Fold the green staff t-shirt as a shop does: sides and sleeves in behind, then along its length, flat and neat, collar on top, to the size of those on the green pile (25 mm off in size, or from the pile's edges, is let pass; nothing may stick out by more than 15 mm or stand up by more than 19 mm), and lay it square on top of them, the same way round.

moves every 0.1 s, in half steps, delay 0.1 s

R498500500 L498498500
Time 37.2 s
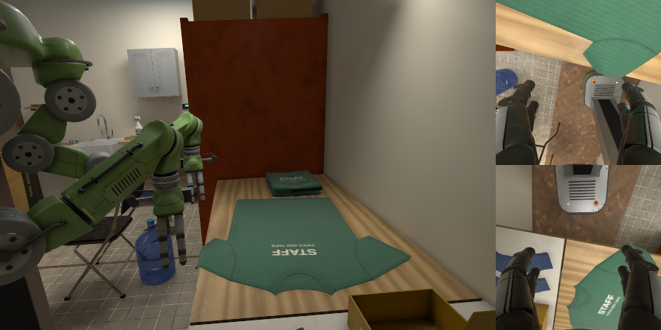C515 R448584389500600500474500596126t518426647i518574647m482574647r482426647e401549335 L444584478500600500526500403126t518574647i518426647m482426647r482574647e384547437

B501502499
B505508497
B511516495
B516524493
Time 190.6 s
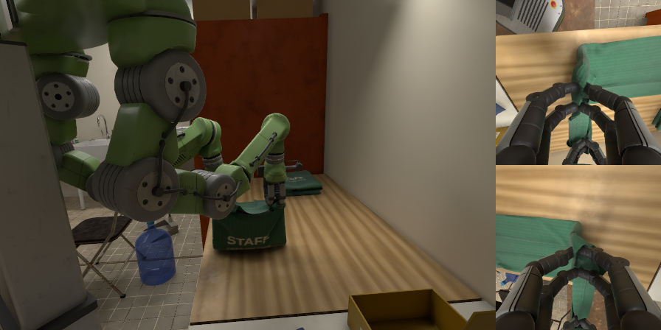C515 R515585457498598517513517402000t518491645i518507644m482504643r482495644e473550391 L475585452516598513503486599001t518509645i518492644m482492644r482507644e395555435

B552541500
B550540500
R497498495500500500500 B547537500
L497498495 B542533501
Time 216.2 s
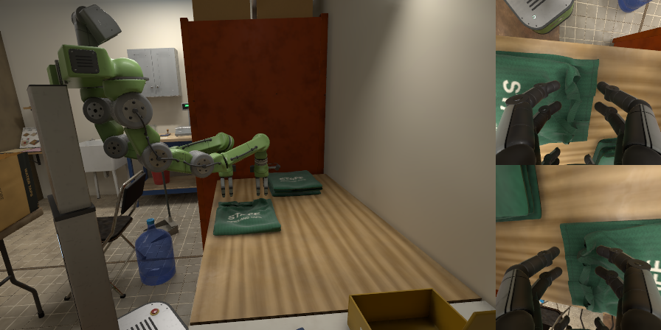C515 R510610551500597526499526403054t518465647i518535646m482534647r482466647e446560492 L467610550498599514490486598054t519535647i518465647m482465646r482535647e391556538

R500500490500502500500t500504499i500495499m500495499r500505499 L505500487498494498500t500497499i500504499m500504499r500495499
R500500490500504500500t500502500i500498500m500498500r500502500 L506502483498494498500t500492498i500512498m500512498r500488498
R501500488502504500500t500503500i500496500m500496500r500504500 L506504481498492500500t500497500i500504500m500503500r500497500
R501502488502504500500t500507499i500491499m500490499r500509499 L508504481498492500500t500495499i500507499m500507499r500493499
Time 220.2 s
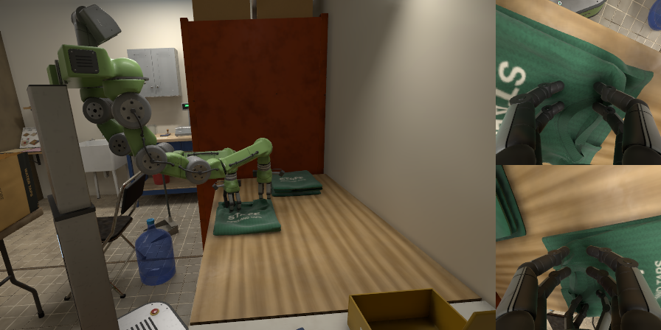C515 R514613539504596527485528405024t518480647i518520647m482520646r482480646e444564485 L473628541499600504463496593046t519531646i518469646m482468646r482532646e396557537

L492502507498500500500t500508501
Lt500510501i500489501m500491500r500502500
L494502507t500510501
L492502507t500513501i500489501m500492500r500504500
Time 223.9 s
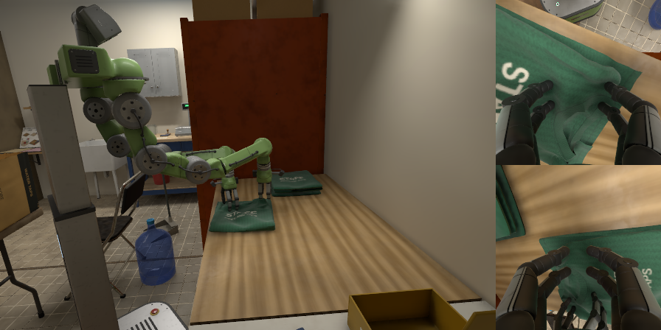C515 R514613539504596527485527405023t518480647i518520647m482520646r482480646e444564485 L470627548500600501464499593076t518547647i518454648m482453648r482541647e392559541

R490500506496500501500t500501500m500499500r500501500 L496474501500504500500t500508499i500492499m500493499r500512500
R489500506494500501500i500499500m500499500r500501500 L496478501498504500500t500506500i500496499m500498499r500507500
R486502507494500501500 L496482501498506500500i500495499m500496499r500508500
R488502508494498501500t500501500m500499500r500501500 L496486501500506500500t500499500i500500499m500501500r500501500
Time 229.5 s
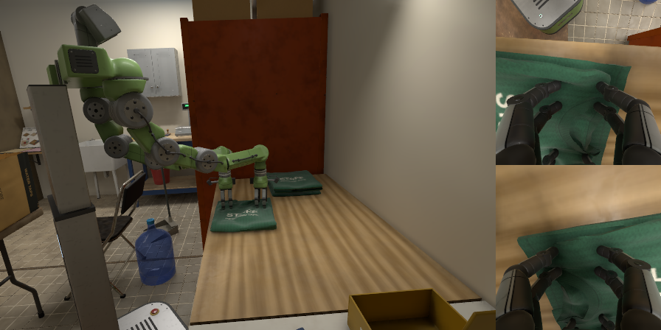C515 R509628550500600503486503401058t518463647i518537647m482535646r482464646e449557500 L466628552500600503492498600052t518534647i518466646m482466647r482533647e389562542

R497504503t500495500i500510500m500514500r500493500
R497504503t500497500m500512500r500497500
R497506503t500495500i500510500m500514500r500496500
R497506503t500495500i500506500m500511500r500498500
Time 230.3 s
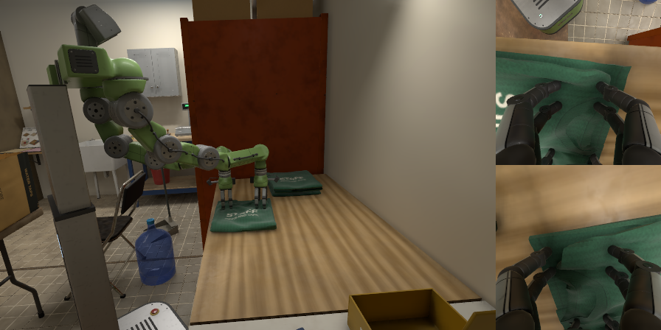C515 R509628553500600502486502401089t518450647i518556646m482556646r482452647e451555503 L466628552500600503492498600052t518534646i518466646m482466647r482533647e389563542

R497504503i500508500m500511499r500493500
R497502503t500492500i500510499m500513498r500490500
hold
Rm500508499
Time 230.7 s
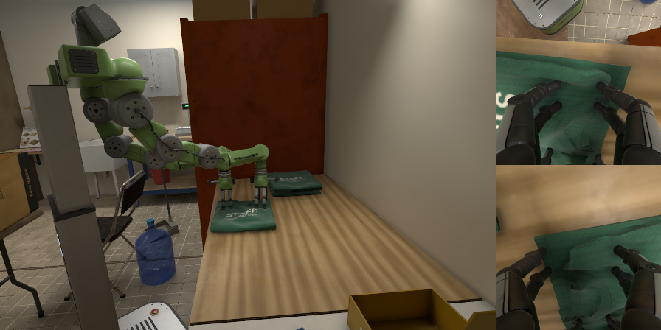C515 R510628554500600502486502401105t518443647i518564645m482566645r482443647e451555504 L466628552500600502492498600052t518534646i518466647m482466647r482533647e389562542

Ri500502501m500503500 Lt500501501i500499500
Ri500499501m500500501
Ri500499501m500500501
Rt500505500i500491502m500491502r500505500
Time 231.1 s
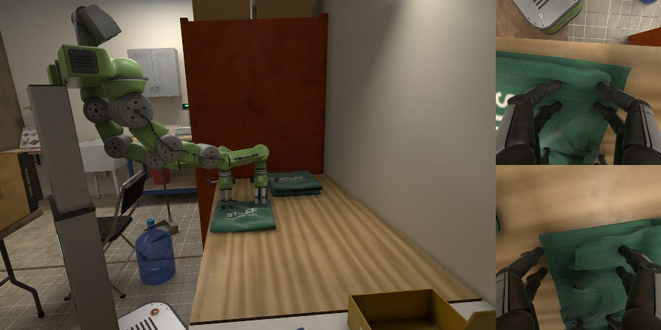C515 R509628554500600502486502401111t518440647i518567646m482569645r482440647e451555504 L466628551500600502492498600052t518534647i518466647m482466647r482533647e389562542

Rt500509501i500484503m500484503r500512501
Rt500515501i500476503m500476504r500520501
Rt500517501i500471502m500470503r500525501 Lm500501500
Rt500512500m500476502r500518500 Lm500500501
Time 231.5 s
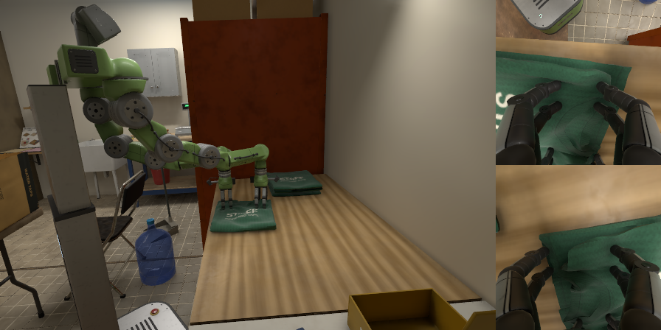C515 R510628554500600501486501401079t518454648i518549649m482553648r482457648e451554504 L466628551500600503492497600052t518534647i518466647m482466647r482533647e389562542

Rt500505499i500490499m500487500r500506499 Lm500499500
Rt500502498i500497498m500493498 Lm500499500
Rt500503499i500499498r500499499 Lt500500499
R498506502t500507499i500496498m500492498r500503498
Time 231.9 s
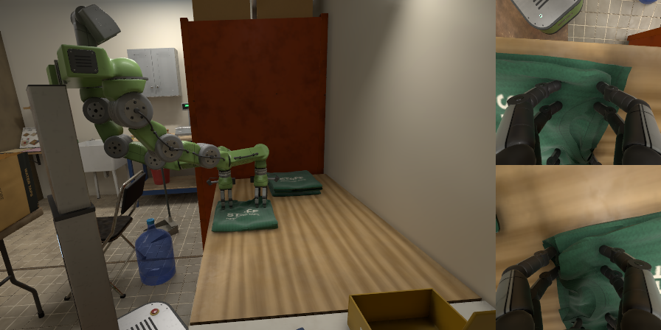C515 R510628554499600501486501401062t518461646i518540647m482544647r482464647e451554504 L466628551500600503492497600052t518534646i518466647m482466646r482533647e389562542

Rt500505500m500494499r500503499
Rt500504500m500494500
Rt500503500i500497500m500494500r500502500
Lt500499501
Rm500495500r500501500
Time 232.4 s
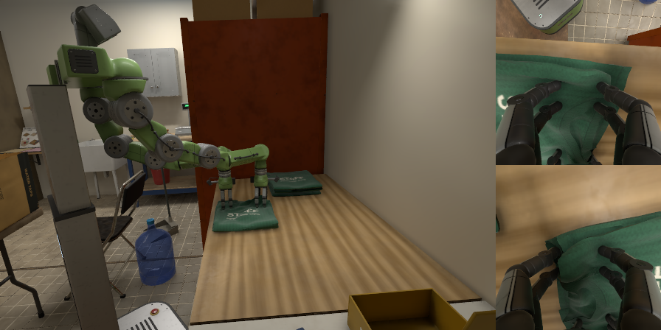C515 R510628554500600502486501401054t518467646i518537646m482541646r482466646e451554504 L466628551500600503492497600052t518534646i518466647m482466646r482533647e389562542

hold
Li500499500
Ri500499500
Rm500496500
R496502501
R496498499r500499500 Lt500501500
R496494499m500497500
R498488500502498498500
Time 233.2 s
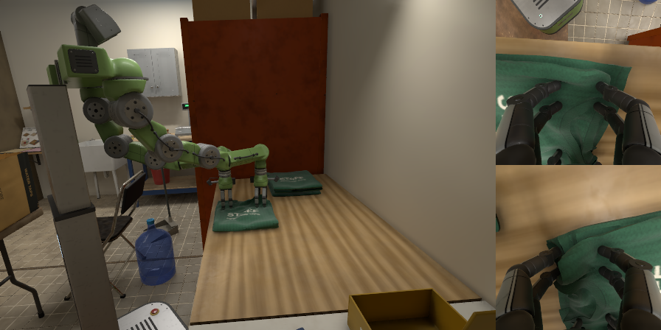C515 R509628554500600502486502401053t518468646i518537646m482540646r482466646e451555503 L466628551500600503492497600052t518534647i518466646m482466646r482533647e389562542

R496482501
R496476499
R496472499502498500500
R498472498502498500500t500499500i500501500r500499500
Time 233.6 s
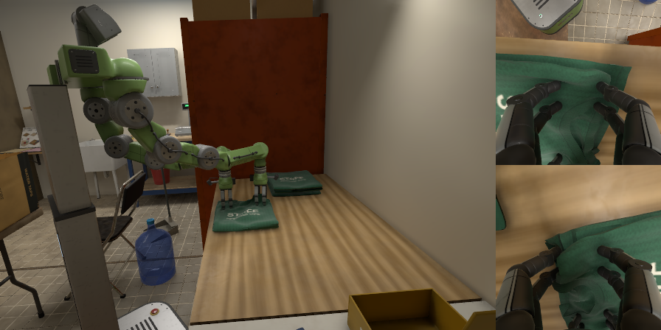C515 R509623554500600503487503401052t518468646i518536646m482539646r482466646e450555502 L466628551500600503492498600052t518534647i518466646m482466646r482533647e389562542

R497472495504496501500t500490501i500509501m500507501r500491501
R499470496506496499500t500495500i500502500m500501500r500496500
R497470493506496499500t500490500i500507500m500506500r500491500 Lm500499501
R498472489508496500500t500497500i500501500m500500499r500498500 Lt500500499i500500501
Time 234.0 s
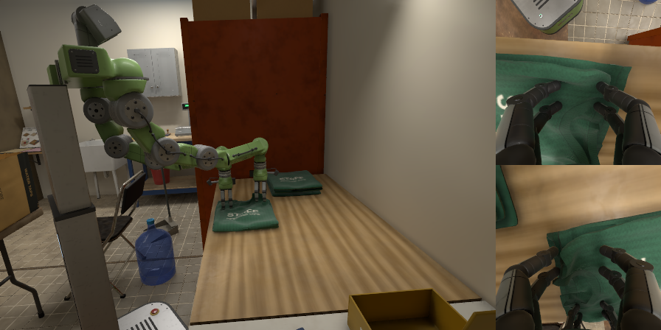C515 R509618553500600506490506401063t518461647i518541647m482542647r482461647e449556500 L466628551500600503492498600052t518534647i518466646m482466646r482533647e389562542

R499472485508494500500t500492500i500507500m500506500r500492500
R499472484506494499500t500497500i500503500m500502500r500497500
R500470482506494499500t500492500i500508500m500508500r500492500 Lm500499500
R500470482508496502500t500497500i500503500m500503500r500497500
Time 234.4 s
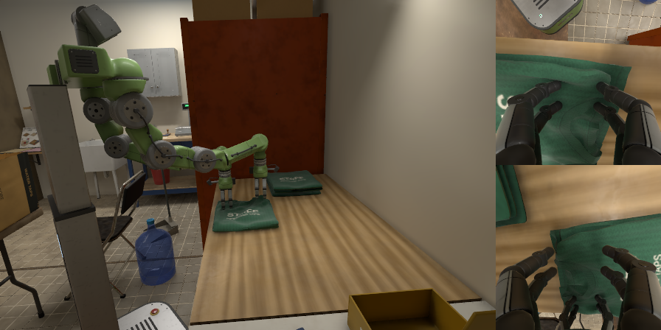C515 R509612550501599512494512401075t518455647i518545647m482545646r482455647e447557496 L466628551500600502492498600052t518534646i518466647m482466647r482533647e389562542

R498472479508496502500t500492500i500508500m500508500r500492500
R499472477506494499500t500497500i500503500m500503500r500497500 Lt500500501
R499474475506494499500t500492500i500508500m500508500r500492500 Li500499500
R499474477506496501500t500489500i500511500m500511500r500489500 Lm500499500
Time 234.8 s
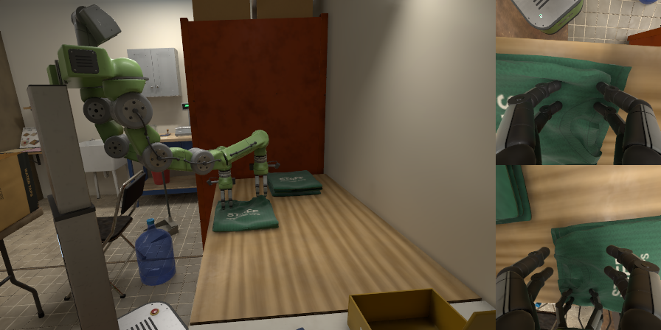C515 R510607546500598517497517402087t518448647i518552647m482551647r482449647e446557492 L466628551500600502492498600052t518534646i518466647m482466647r482533647e389562542

R500480482504496501500r500489500
R499484487t500493500m500507500
R498490491502498500500
R499494494t500500499
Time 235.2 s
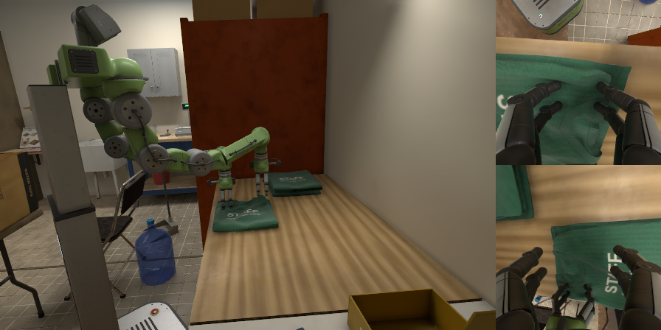C515 R510603543500598520500520402109t518437647i518562647m482562647r482438647e446557489 L466628551500600503492498600052t518534647i518466647m482466647r482533647e389562542

R498498498t500501500
hold
hold
hold
hold
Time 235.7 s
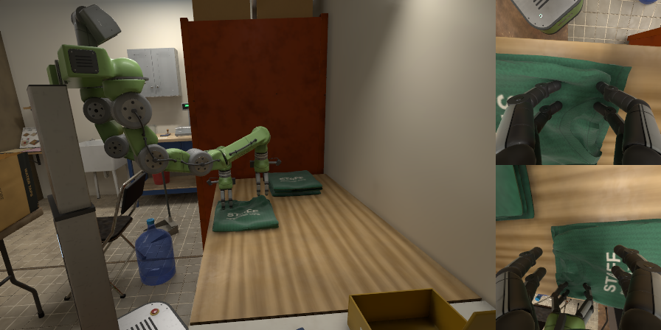C515 R510603542499598521500521402108t518438647i518562647m482563647r482437647e446557489 L466628551500600503492498600052t518534647i518466647m482466647r482533647e389562542

R498500502t500501500i500499500m500498500r500502500
R497502503t500503500i500496501m500495501r500505501
R497504505498500500500t500502500i500499500m500498500r500501500 Li500499500m500498500
R496506507t500502500i500497500m500496500r500503500
R498506508496498499500t500509501i500486501m500486501r500514501
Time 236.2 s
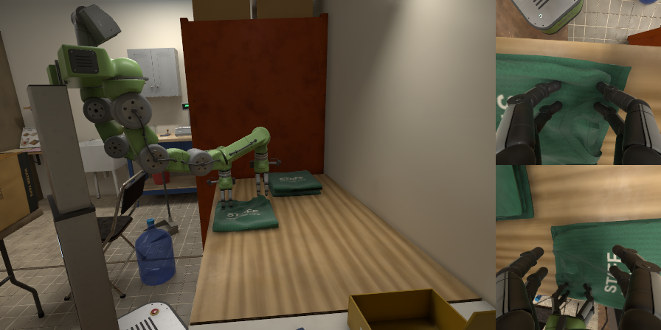C515 R510604543499598520500520402103t518440647i518559647m482558647r482441647e446557490 L466628551500600503492497600052t518534647i518466646m482466647r482533647e389562542

R498508510496498499500t500503499i500498499m500497499r500503499
R496510511496498499500t500502499i500497499m500497499r500503499 Lm500499500
R496512511t500500499i500500499m500501499r500500499
R497508512496498499500t500502500i500496500m500496500r500504500 Lt500501499
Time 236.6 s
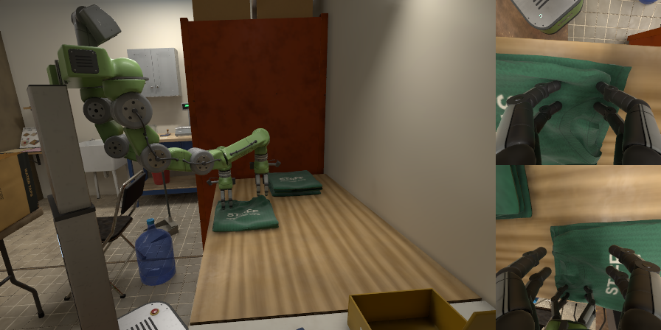C515 R510606546499599517501517401093t518444646i518554647m482553646r482447647e447557492 L466628551500600503492497600052t518534647i518466646m482466646r482533647e389562542

R496508509t500504500i500495500r500505500
R496510509496498499500t500506500i500495500m500495500r500505500
R497510512i500496500m500495500r500504500
R497510512496498499500t500506500i500495500m500495500r500505500
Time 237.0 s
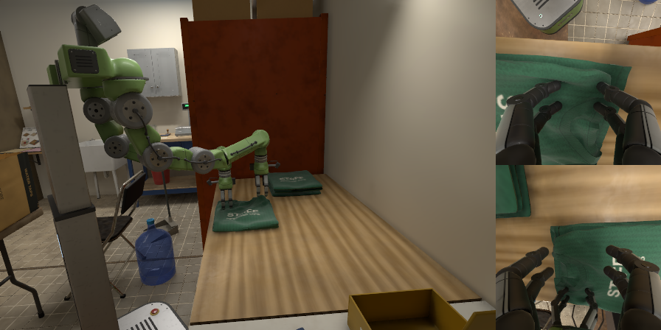C515 R510608548499599515503515401083t518450646i518549647m482548647r482452647e447556494 L466628551500600503492497600053t518534646i518466646m482466646r482533647e389562542

R496510511t500502500i500495500m500495500r500505500 Lt500500501
R497508512496498499500t500505500i500495500m500495500r500505500 Li500500501
R496512509496498499500t500508500i500495500m500495500r500505500 Li500500501
R498510510496498499500t500505500i500495500m500495500r500505500
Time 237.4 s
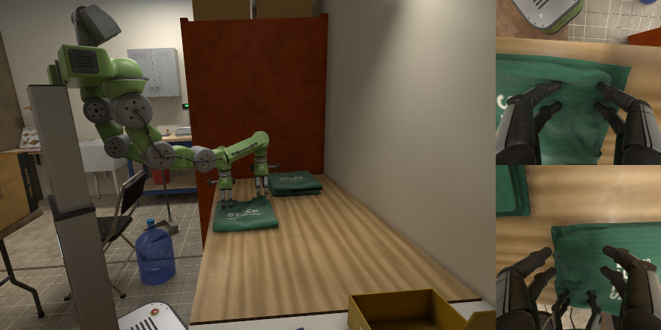C515 R509611550499599512504512401072t518456646i518544647m482543647r482457647e448555496 L466628551500600503492497600052t518534647i518466647m482466646r482533647e389562542

R496510509t500503500i500495500m500495500r500505500 Li500499500
R498508510498500500500t500505500i500495500m500495500r500505500 Li500499500
R496506507498500500500i500495500m500496500r500505500
R497504505t500505500i500496500m500496500
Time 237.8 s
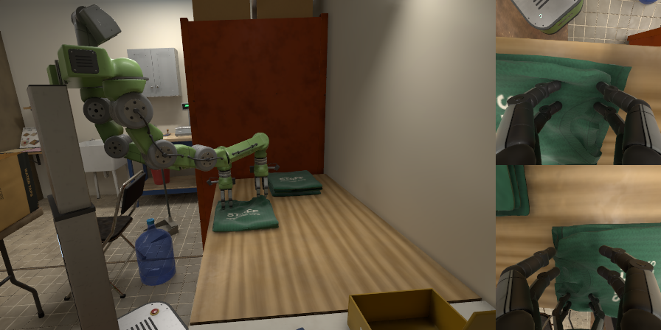C515 R509613552499600510504510401060t518462646i518538647m482537647r482462647e449555498 L466628551500600503492498600052t518534647i518466647m482466646r482533647e389562542

R497502503498498500500i500496500m500496500r500504500
Rt500507499i500488498m500488498r500512498
Rt500502500i500497500m500497500r500503500
R498500500i500501500m500502500r500498500
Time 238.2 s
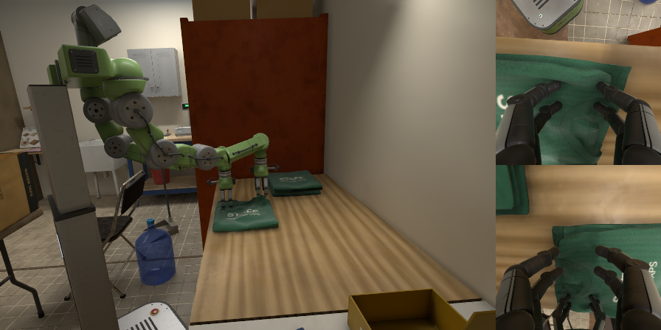C515 R509614552499600509505509401047t518467646i518530646m482530646r482470646e449554499 L466628551500600503492498600052t518534647i518466647m482466646r482533647e389562542

Rt500498501
Ri500504500 Lm500499501
Rt500499500 Lr500501500
R496500499 L496500499
R496504499t500498500i500502500m500502500r500498500 L496498499t500502500i500498500m500497500r500502500
